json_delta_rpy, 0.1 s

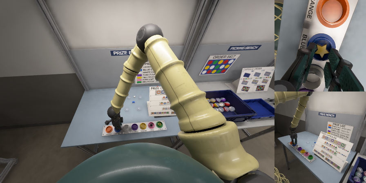R 489 88 50, -1 0 -100, 100 -8 -1, 28. Base. Camera 130 -14 827, 69 -12 -71, -17 -99 0

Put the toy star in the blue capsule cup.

{"arm": {"grip": 0.35}}
